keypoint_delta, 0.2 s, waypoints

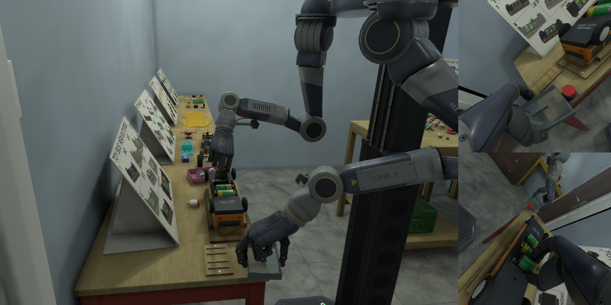R -21 417 965, -26 97 -3, 13 0 -99, 21, tips 15 28 124, 24 64 125, 6 63 125, -10 42 56, -22 42 51. L 91 484 619, 0 100 0, 100 0 -4, 68, tips 15 -6 124, 23 -88 126, 6 -88 125, -10 -43 56, -22 -42 51. Base. Camera 530, 1 34 94, 100 -2 0

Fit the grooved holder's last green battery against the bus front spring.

R503507499501499486497499515t502517495i499492498m500491497r500500500l501499500 L500500500485500501515500500t504451487i498526498m500525494r500501500l500500500 B500500500
